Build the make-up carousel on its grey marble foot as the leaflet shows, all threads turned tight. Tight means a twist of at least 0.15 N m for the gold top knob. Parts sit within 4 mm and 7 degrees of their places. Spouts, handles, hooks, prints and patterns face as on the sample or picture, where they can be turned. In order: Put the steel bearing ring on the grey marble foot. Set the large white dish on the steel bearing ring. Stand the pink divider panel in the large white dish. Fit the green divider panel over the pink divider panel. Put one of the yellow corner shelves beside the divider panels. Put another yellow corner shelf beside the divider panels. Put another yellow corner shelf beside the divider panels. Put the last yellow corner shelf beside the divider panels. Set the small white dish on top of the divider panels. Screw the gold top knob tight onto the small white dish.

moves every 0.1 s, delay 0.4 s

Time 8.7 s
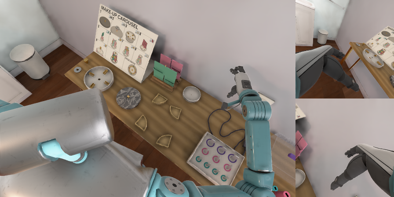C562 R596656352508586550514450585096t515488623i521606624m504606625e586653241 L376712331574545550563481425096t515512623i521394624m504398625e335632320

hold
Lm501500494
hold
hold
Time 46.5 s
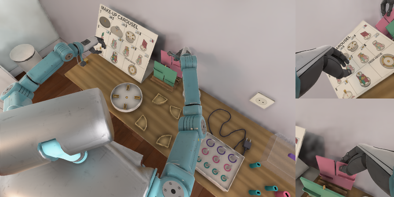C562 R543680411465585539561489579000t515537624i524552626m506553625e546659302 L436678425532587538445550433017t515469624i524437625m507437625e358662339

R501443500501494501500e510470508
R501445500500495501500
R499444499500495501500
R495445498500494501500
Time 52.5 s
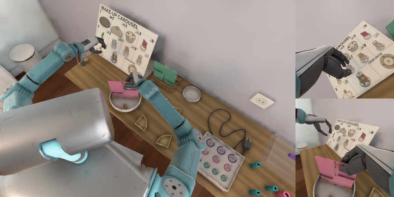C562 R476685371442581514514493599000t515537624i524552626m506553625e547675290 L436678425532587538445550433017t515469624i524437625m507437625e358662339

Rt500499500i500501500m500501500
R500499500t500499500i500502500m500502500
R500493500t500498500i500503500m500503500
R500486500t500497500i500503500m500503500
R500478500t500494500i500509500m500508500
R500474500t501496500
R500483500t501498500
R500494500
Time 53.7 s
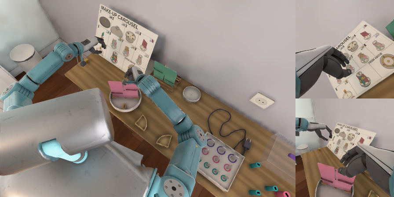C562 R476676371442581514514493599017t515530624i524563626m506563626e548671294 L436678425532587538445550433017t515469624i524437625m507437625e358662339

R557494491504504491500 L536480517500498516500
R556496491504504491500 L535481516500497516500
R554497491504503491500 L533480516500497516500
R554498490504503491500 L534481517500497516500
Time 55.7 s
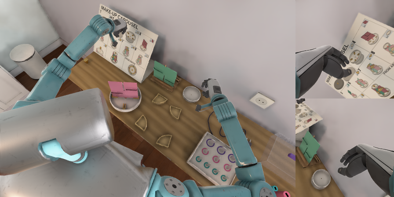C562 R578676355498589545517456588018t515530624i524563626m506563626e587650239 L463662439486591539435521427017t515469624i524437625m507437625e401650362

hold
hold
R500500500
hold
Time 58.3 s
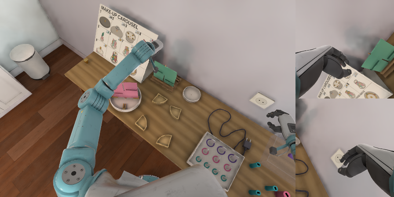C562 R647678314507586550513450585018t515530624i524563626m506563626e640648197 L513662398485591538436521426017t515469624i524437625m507437625e452650321

hold
hold
hold
hold
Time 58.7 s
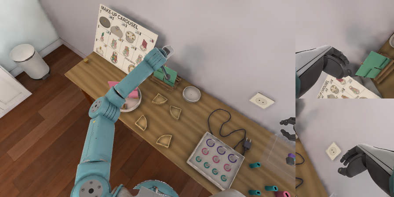C562 R655678308507586550512450586018t515530624i524563626m506563626e649648191 L521662392485591538436521426017t515469624i524437625m507437625e460650314

hold
hold
L502503501500500501500
L513517506500498506500
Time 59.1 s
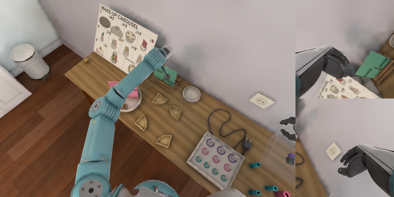C562 R655678309507586550512450586018t515530624i524563626m506563626e649648192 L521662392485591538436521426017t515469624i524437625m507437625e460650315

L526533511499497510500
L533541514499496513500
L531539513500496513500
L519524507501497508500
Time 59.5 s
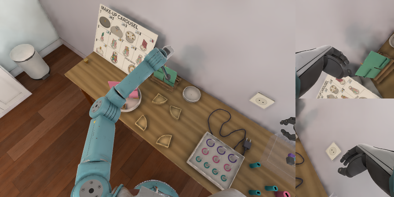C562 R655678308507586550512450586018t515530624i524563626m506563626e649648192 L523665393481591538437518425017t515469624i524437625m507437625e463650315

hold
L500501501
hold
hold
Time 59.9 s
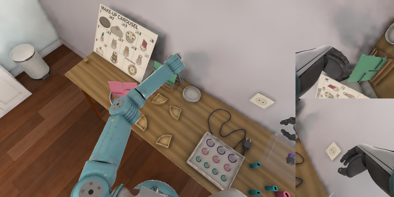C562 R655678309507587550512450586018t515530624i524563626m506563626e649648192 L534680398465587536439507421017t515469624i524437625m507437625e483648313

L501511499500501501500
L500523499
L500527499
L500523499t500498500i500502500m500502500
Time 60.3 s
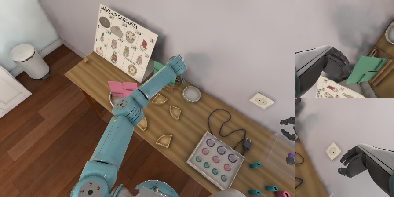C562 R655678309507586550512450586018t515530624i524563626m506563626e649648192 L534680398465586536439508421017t515469624i524437625m507437625e483648313

L500513500499501500500t500495500i500505500m500504500
L500505500m500504500
Lt500496500i500505500m500505500
Lt500496500i500505500m500505500
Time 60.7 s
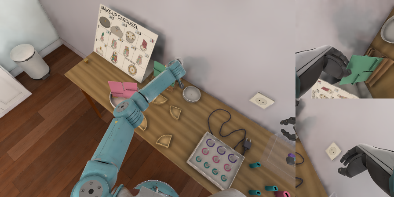C562 R655678309507587550512450586018t515530624i524563626m506563626e649648192 L534690398464586536438507422017t515469624i524437625m507437625e484652312

L500500500500501500500t500496500i500505500m500505500
Lt500496500i500505500m500505500
L500500500500500500500t500501500i500503500m500505500
L500498500500499500500t501496498i499502499m499501499
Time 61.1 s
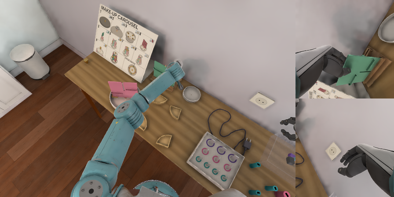C562 R655678308507586550512450586018t515530624i524563626m506563626e649648192 L534691398465586536437507422006t515464624i524443625m507443625e484652312

L500489500t501491497i499503498m499501498
L500479500t501487496i499503498m499502498
L500473500i499504498
L500474500m500505498
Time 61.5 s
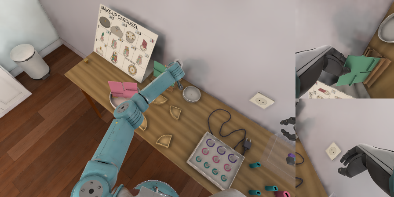C562 R655678308507586550512450586018t515530624i524563626m506563626e649648192 L534691398465586536437507422002t515464625i524446626m507447626e484652312

L500483500t500491497i498505498
hold
hold
hold
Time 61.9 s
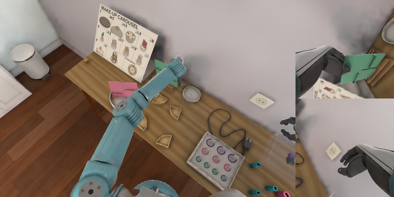C562 R655678308507586550512450586018t515530624i524563626m506563626e649648192 L534683398465587536437507422001t515461624i524446625m506445625e483650313

L492480493501505500500
L484460485502511501500e461498507
L478451481502514502500
L478452481501515502500
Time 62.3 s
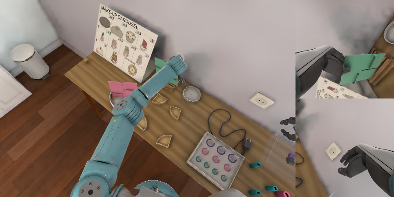C562 R655678309507586550512450586018t515530624i524563626m506563626e649648192 L534680398465586536437507422000t515461624i523446625m507446625e483648313

L480452481501515502500
L480452481502514502500
L477453480502514502500
L474455479501515502500
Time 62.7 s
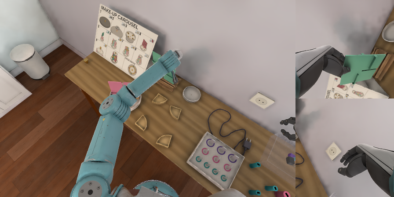C562 R655678309507586550512450586018t515530624i524563626m506563626e649648192 L526662391471585544424507435000t515461624i523446625m507446625e467646316

L469459478501516501500
L464465477502517501500
L458474475502516502500
L454482474502516502500
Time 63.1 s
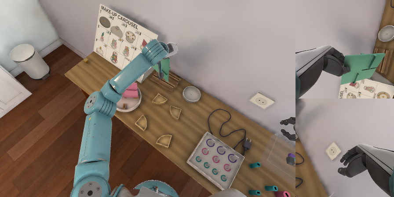C562 R655678309507586550512450586018t515530624i524563626m506563626e649648192 L517642383479583552412507453000t515461624i523446625m507446625e455641316

L451492475502516501500
L449499477502515501500e447501471
L448507480502515501500
L449513484502516500500t500491497i500504499m499505497
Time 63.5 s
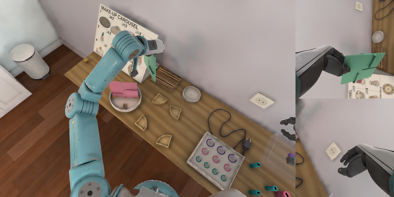C562 R655678309507586550512450586018t515530624i524563626m506563626e649648192 L501631373490581559403506476000t515461624i523446625m507446625e437638312

L452523493501516500500
L458528501502514500500
L475520503501508501500
hold
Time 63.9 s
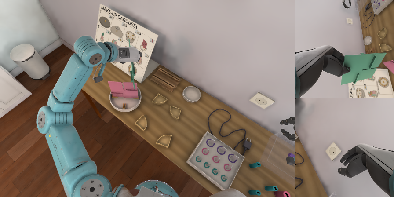C562 R655678308507586550512450586018t515530624i524563626m506563626e649647192 L480633365504578562400506498000t515461624i523446625m506446625e415639298

L500500500
L501499500500500500500
hold
L499500499
